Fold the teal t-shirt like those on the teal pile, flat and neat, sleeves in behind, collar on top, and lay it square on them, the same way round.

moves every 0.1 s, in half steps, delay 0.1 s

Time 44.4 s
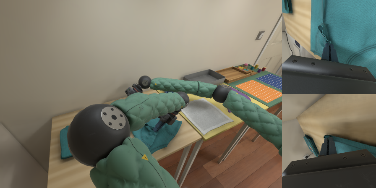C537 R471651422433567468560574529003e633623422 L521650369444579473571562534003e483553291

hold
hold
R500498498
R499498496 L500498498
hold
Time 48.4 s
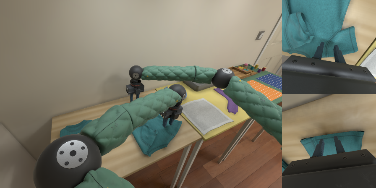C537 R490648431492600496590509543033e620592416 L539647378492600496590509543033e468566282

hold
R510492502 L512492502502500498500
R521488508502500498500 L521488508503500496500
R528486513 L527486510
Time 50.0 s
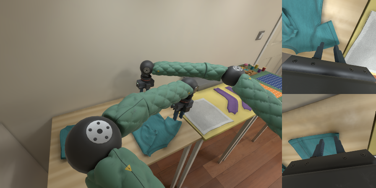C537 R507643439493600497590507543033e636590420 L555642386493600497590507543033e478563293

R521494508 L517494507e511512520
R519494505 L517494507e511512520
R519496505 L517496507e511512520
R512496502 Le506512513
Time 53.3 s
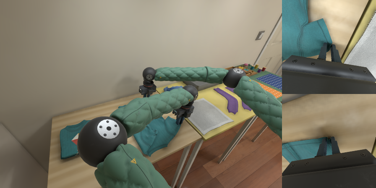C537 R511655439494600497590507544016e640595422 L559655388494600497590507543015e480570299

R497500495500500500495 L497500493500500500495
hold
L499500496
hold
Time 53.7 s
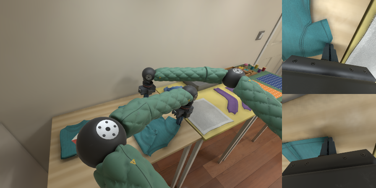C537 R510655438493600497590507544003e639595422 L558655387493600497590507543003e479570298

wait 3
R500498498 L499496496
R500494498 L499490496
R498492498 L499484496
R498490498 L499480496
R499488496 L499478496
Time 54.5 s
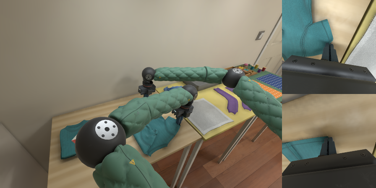C537 R510654438494600497590507544002e639595422 L558653387493600497590507543003e479569297

R499486496 L497476495
R497486495 L495476495
R497486495 L495474495
R495486495500500498500 L493470495500500498500
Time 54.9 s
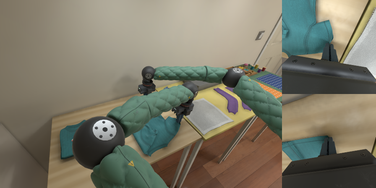C537 R509652438494600497590507544002e639594421 L557649387493600497590507543003e479567296

R495484495503500496500 L489464492e494496489
R491480492503500494500 L482458487501500496500e487492480
R489478492503500494500 L476452484503500496500
R487478492503500494500 L469448481503500496500
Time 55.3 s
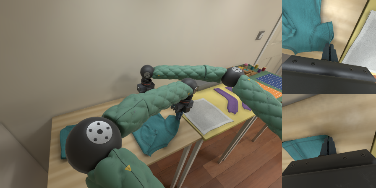C537 R508650438496600498590505544002e636592420 L554642385495600497590506543003e477564292

R487480492505500495500 L465450478503500496500
R487482492505500493500 L459454477503500496500
R486484490503500492500 L457460477501500494500
R485490491504500490500 L457472477503500492500e468512460
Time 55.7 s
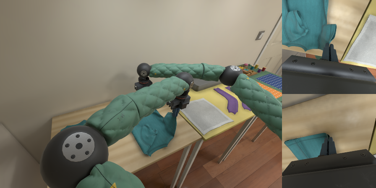C537 R505646436500600501590499544002e631589419 L547632381498600499590502544003e471561283

R487494492506500489500 L457486477503500492500
R487496492508500487500 L454490474504500490500
R487496492508500487500 L450494471506500489500
R487496492509500485500 L450494471506500489500
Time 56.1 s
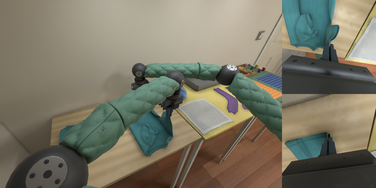C537 R502645435508600504590491543002e623587416 L537628377504600501590496544003e463563272

R487496492509500485500 L452494474506500489500e463532451
R489496492509500483500 L454496474506500489500e465534452
R491498492509500483500 L457500477506500487500e467540454
R491500492509500483500e440500472 L461508479507500485500
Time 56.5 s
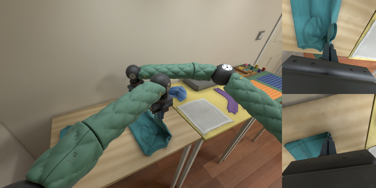C537 R499645434520598510588478542002e615584412 L526627371513599506589486543003e455569259

R491502494509500483500 L463516480509500485500
R491504494509500483500 L467524480509500485500
R495506495509500483500 L468530483509500485500
R495506495509500483500e442510470 L472532485507500485500
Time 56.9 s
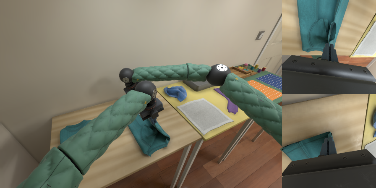C537 R497646433532593516584464541002e605583407 L517631367524596512587474542003e448578248

R496506497507500485500e442504468 L478530486507500485500
R496506497507500485500e447500465 L484528489509500485500
R498506498508500487500 L485526491506500487500
R499506496506500487500 L487524492506500489500
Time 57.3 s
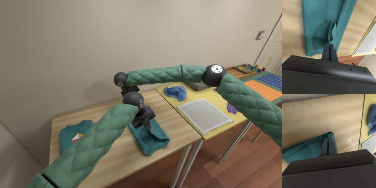C537 R495648432543588521579452538002e597580402 L512638364534592517583462540003e443588239

R500506498506500489500 L489524494506500489500
R500504498506500491500 L493522495506500489500
R500504498506500491500 L493522495506500489500
R500506498506500491500 L495518495506500491500e494528487
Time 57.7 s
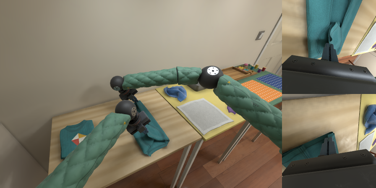C537 R494649432550583525575444536002e591581399 L508644363543588520579453538003e440596234

R500504498506500491500 L497518495503500492500e495524491
R502500498 L500508498503500494500
R504498501500500498500
L504498501500500500500
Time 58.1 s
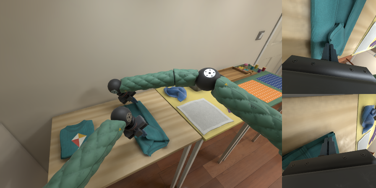C537 R494651431555579527571438534002e588582396 L507648362548585523576447537003e439600230

hold
hold
hold
R504498499 L502496500
R504500501 L504496501
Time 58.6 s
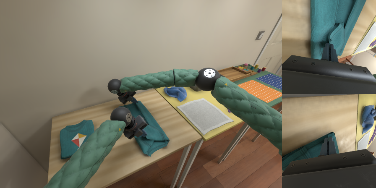C537 R494651432555579527571438534002e587582396 L507648362548585523576447537003e439600230

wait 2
R504496499
hold
R506494501500500502518 L506494501500500502519
R508492501 L510492504
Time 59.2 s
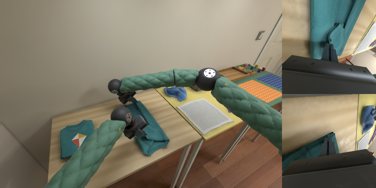C537 R494651432555579527571438534002e588582397 L507648362548585523576447537003e439600230

R510492502497500504500 L510492504
R508492501497500504500 L508494501500500502500
R504494501497500508500 L504496501497500506500
R498496498494500513500e498508502 L498498498494500509500
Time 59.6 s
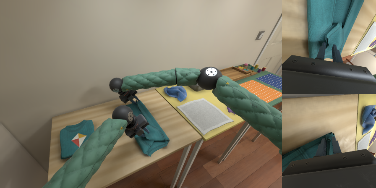C537 R495650432554580526572440535020e590582398 L509647363547585523577448537022e440599232

R495500495491500517500 L495498495494500513500
R489500492491500519500 L491500494493500515500
R485502491491500521500 L487504492491500517500
R483502491490500523500 L484506489491500517500
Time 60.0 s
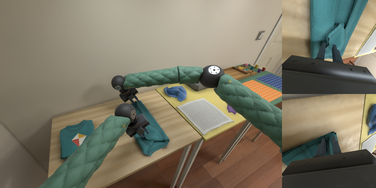C537 R493650431544587522578451538020e594581400 L507648362539590519581456539022e441595234

R486502490489500520500 L481502491493500515500
R484500487489500518500 L482502489494500513500
R482498489491500519500 L482502489494500511500
R481496491491500519500 L480500489494500509500
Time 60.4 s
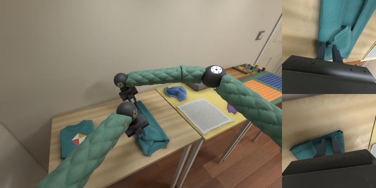C537 R489651429530594514585466541020e598583403 L503649360529595514585468541022e441591235

R485496491491500519500 L478498488496500510500e502494502
R489496492491500521500 L478498488497500508500e502496502
R497490495491500519506 L478492488497500506506
R500482498491500519500 L477480492
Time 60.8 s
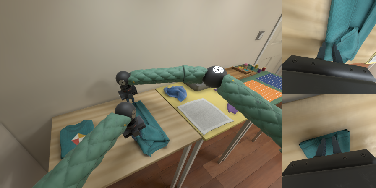C537 R485651427516598508588482543020e603584406 L497650358523597511587475542022e442589233

R500472498491500519515 L474470496500500500514
R502462498491500519500 L474464500
R502468498494500513500 L478470498
R502484500 L492484499
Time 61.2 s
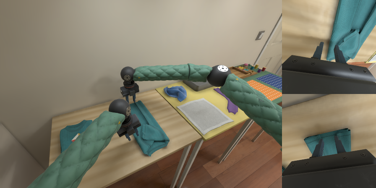C537 R485646427503600502590497544035e610585410 L491644357522597511587475542036e441588230

R500494498498500502500
R502498500
R504498501 L502498500
hold
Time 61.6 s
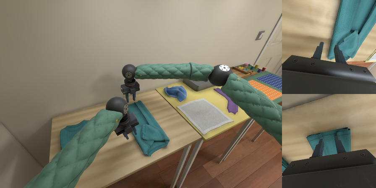C537 R485644427500600500590500544035e611585411 L490643357522597511587475542036e441588230

hold
R504496499
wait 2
R510492502500512502500 L490488513498488500500
R517486505497524504503 L476482524494478497503e506492527
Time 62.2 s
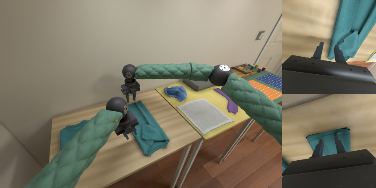C537 R485644427500600500590500544035e611585411 L490643357522597511587475542036e441588230

R523484510495528505500 L471478530493474495500
R521486509493528505500 L473480528495472495500
R519486507493530505500 L471480530495472495500
R519484505495530505500 L471482530495472495500
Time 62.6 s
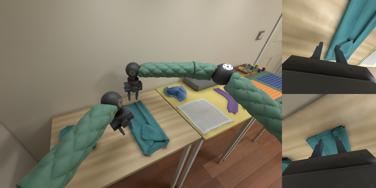C537 R488642429497600497597504525038e617584413 L484639363523597511577475558039e442585233

R519486505495528503500 L475484530494472497500
R517486507495528503500e506502503 L477484531494472497500e510492538
R517488507495530505500 L476484533495470495500
R517488505495530505500 L476486533495470495500
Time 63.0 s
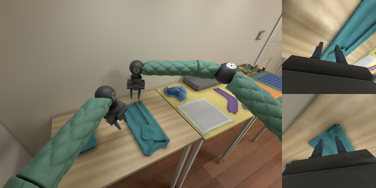C537 R492640430493600495600507503038e622583415 L477636369524596511562476575039e444583238

R517492505495530505500 L478490535493470495500
R517492507495532505500 L480492537493470495500
R515494505493532505500 L482494536493470495500
R513494504493530505500 L484494534493470495500
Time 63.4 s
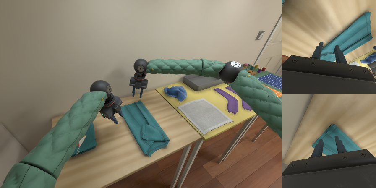C537 R495638431487599493597511479038e628582416 L472634377526596512542478588039e446582244

R513496504491532503500 L482496536492468497500e516496553
R514496502490532500500 L486498538490468496500
R514498502488532500500 L487496540490470496500
R513498504488532500500e496508501 L487500540488470496500
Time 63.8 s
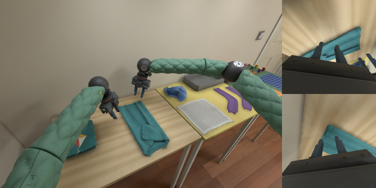C537 R498638432484598491589511456038e633582418 L468634385527596512519483597039e448580252

R512498504488532498500 L487500542489468494500
R512498502488532498500 L491502541489468494500
R510498502488532500500 L492504539488468496500
R510498502490532500500 L493504539490468496500
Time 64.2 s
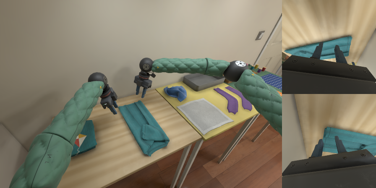C537 R500638433481597486576505435038e636582418 L465635395528595509496492600039e452580262

R510498502490532500500 L495502540490468496500
R508498499488530498500 L496502536488470496500
R506500499488530498500 L496504534488470496500
R502500498490530500500 L499506532491472494500e528514561
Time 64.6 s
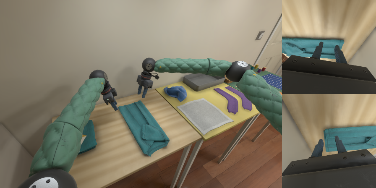C537 R502638434478596482558498419038e639583419 L464636404529595508472501596039e457580272

R502500498492522499500 L499508530492480497500
R501502496492512499500 L503506529494488497500
R497506495494506499500 L506510527494494497500
R495510495496502497500 L508514528
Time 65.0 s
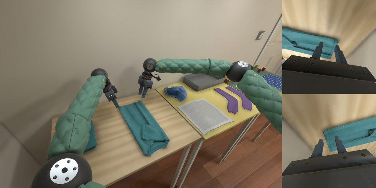C537 R502639434476595480544492410038e640584420 L464638411531595506458508590039e461581281

R493512493496500497500 L512516526496500499500
R493512493496498497500 L513514522496500499500
R495504495 L510508512
R499498496500500500500
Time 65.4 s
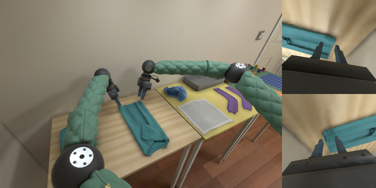C537 R501643434477595477543488411038e638586420 L466642418532595503457512589039e466584289

hold
L501496496
hold
hold
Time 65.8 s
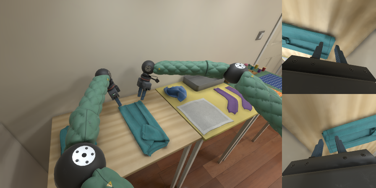C537 R501643433477594477543488411038e638586420 L466643418532595503457512589039e466584289

R496498497 L498498498
L497498495
hold
hold
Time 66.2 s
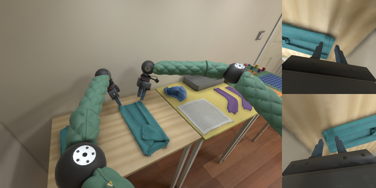C537 R500643433477594476543488411038e637586420 L466643418532595503457512589039e466584289

R500496498
hold
R498500498 L502500498
R494506497 L506506501
R492510499502500498500 L508512503500500502500
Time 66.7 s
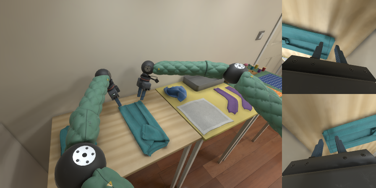C537 R500643434477594477543488411038e637586420 L466643418532595503457512589039e466585289

R492514499 L510514504
R494516499503500496500 L508516503499500504500
R494520499503500496500e464514494 L506518503
R494520497505500497500 L506520501501500504500
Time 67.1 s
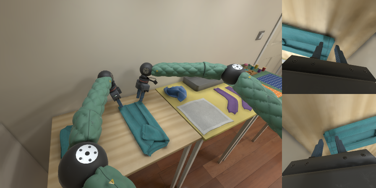C537 R498647434479595478543489410038e635587419 L468648420530595502457512589039e467586291

R496518497 L502518498501500504500
R498516498 L501516496
R500518498 L500516498
R502514498 L500514498
